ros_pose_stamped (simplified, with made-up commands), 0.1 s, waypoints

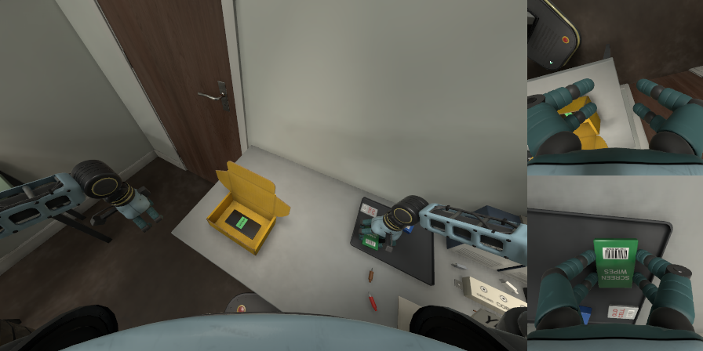R 352 -407 788, 0 0 -100, 42 91 0, 50, tips 18 -32 131, 19 34 131, -19 33 131, -19 -33 131. L 375 365 924, 8 0 -100, 70 71 5, 49, tips 19 33 116, 19 -32 116, -19 -33 116, -19 33 116. Base. Head 0 52. Camera 127 1 1453, 62 0 -79, 0 -100 0
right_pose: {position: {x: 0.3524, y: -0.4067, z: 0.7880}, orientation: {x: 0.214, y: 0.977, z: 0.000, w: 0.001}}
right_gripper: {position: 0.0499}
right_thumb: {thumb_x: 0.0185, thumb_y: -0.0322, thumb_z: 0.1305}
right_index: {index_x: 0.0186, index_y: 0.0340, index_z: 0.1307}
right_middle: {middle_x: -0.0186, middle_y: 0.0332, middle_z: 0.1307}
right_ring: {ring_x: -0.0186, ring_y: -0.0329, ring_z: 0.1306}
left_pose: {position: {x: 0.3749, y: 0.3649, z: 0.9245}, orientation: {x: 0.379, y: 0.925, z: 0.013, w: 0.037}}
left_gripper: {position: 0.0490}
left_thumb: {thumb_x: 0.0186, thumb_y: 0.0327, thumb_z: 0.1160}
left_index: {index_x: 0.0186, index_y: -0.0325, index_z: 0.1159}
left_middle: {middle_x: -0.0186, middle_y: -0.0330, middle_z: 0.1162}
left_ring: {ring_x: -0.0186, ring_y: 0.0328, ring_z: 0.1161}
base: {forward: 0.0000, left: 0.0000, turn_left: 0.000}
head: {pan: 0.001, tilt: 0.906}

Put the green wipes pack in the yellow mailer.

right_pose: {position: {x: 0.3526, y: -0.4066, z: 0.8030}, orientation: {x: 0.218, y: 0.976, z: -0.001, w: 0.000}}
right_gripper: {position: 0.0356}
right_thumb: {thumb_x: 0.0185, thumb_y: -0.0254, thumb_z: 0.1299}
right_index: {index_x: 0.0186, index_y: 0.0215, index_z: 0.1290}
right_middle: {middle_x: -0.0186, middle_y: 0.0213, middle_z: 0.1291}
right_ring: {ring_x: -0.0186, ring_y: -0.0221, ring_z: 0.1290}
left_pose: {position: {x: 0.3750, y: 0.3649, z: 0.9245}, orientation: {x: 0.379, y: 0.925, z: 0.014, w: 0.036}}
left_gripper: {position: 0.0485}
left_thumb: {thumb_x: 0.0186, thumb_y: 0.0343, thumb_z: 0.1163}
left_index: {index_x: 0.0186, index_y: -0.0334, index_z: 0.1160}
left_middle: {middle_x: -0.0186, middle_y: -0.0344, middle_z: 0.1161}
left_ring: {ring_x: -0.0186, ring_y: 0.0337, ring_z: 0.1162}
base: {forward: 0.0001, left: -0.0003, turn_left: 0.000}
head: {pan: 0.017, tilt: 0.906}
